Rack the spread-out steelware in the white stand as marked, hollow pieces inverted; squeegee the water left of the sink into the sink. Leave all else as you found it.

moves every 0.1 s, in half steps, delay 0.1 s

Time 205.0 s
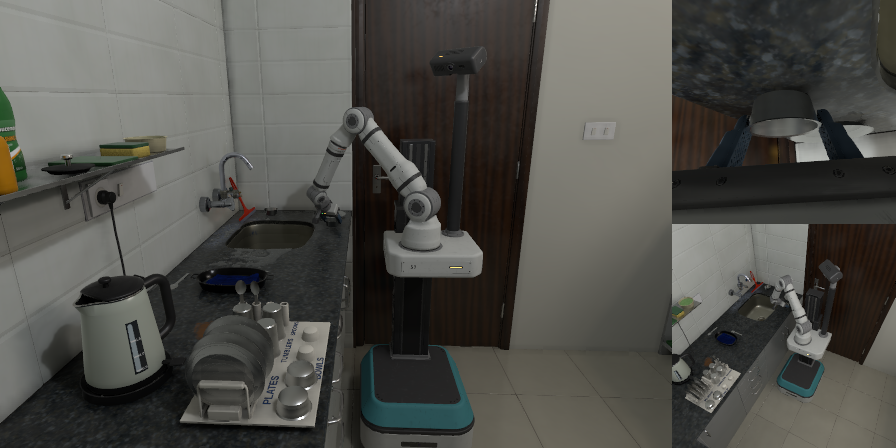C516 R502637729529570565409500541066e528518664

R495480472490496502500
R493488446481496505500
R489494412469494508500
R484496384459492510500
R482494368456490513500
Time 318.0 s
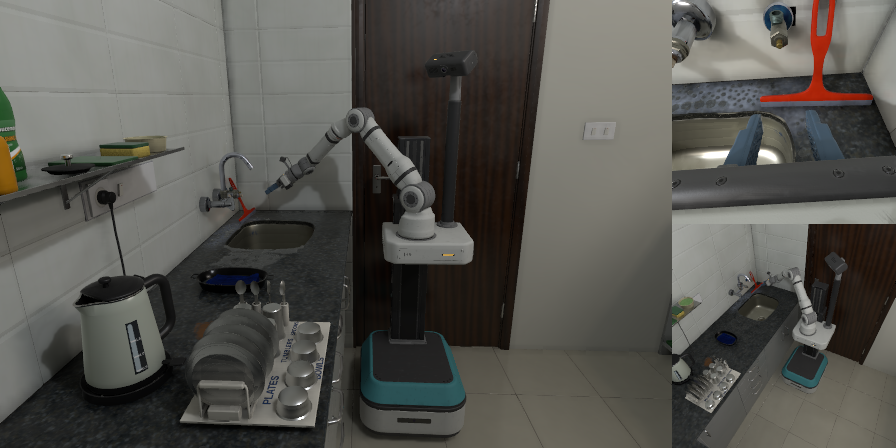C516 R426602745418557505504497600043e537513696

R569456395500490475500
R563458388500490475500
R559458387501492477500
R554460386501492477500
R552460382500490475500
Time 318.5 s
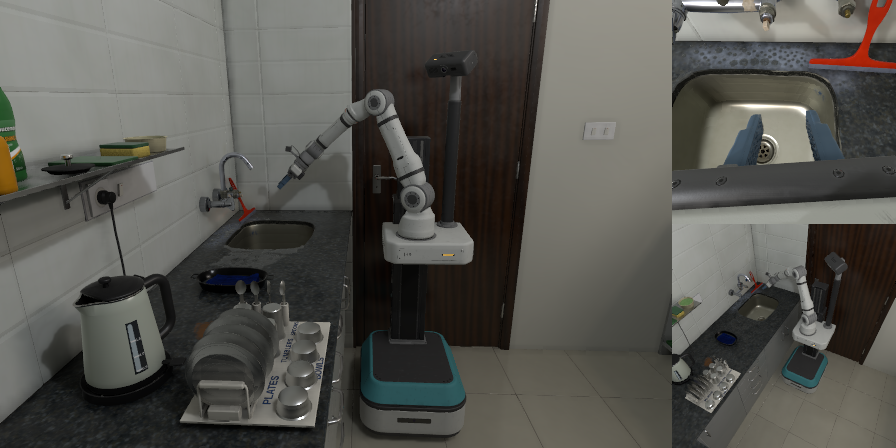C516 R443591717431572500496496600043e555499677

R549460381502490475500
R549460381502490475500
R550458383500490475500
R550458383500492475500
R550458385501492477500
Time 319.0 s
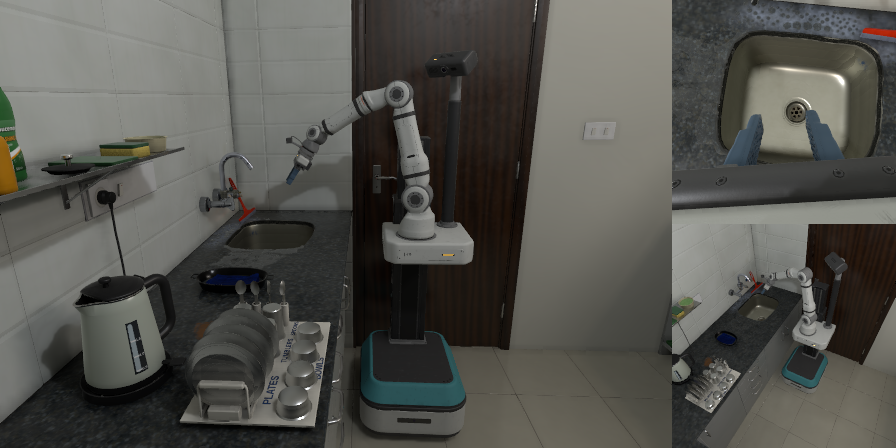C516 R457580685449586495486497599043e571494664

R553458386501490477500
R551462397501492479500
R545466415500494482500
R534472436499494486500
R521480460500496490500
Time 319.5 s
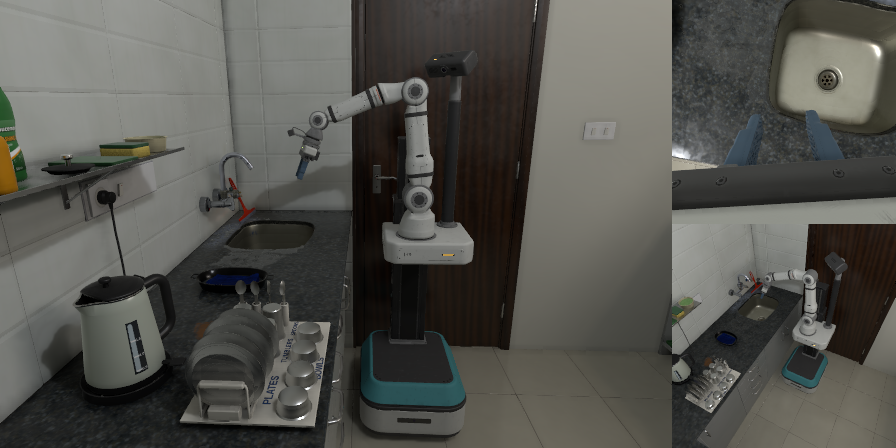C516 R471571659466594494479499598043e581492660

R511490479
hold
hold
hold
hold
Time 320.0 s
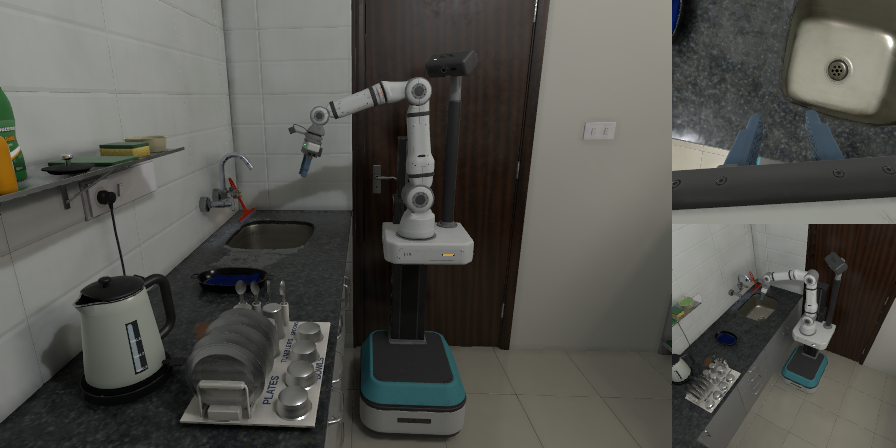C516 R473569655469595493478500598043e582492660

hold
hold
hold
hold
hold
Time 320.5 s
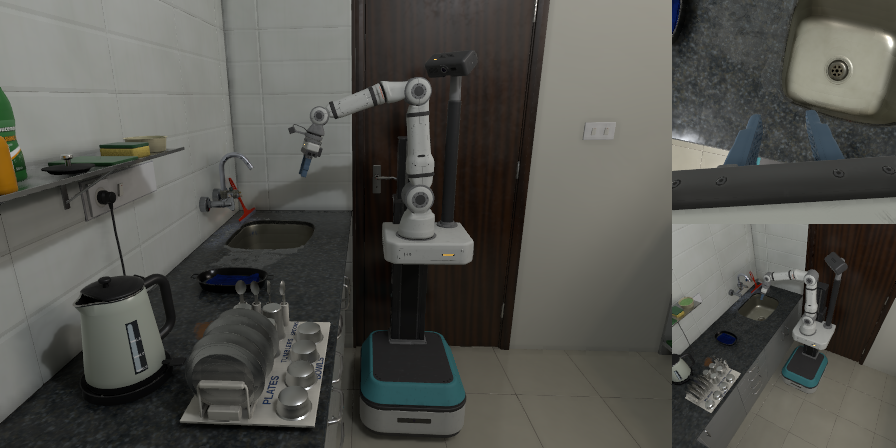C516 R473569655469595493478500598043e582492660

hold
hold
hold
hold
hold
